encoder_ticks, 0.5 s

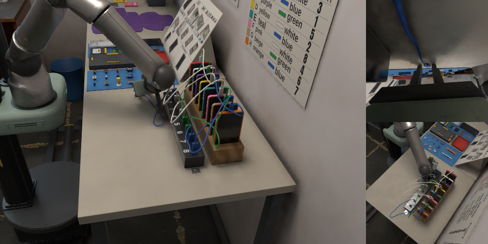R joints 46 38 17 100 23 82 -145, 440 -128 15, -20 74 -64, -96 -27 0, 25. Torso joints 360. Base. Camera 335 -1148 621, 20 78 -59, 97 -22 4
2572,2478,2244,3182,2311,2986,393,25,360,0,0,2048

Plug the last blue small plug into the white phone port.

2574,2453,2243,3194,2308,2985,399,0,360,0,0,2048
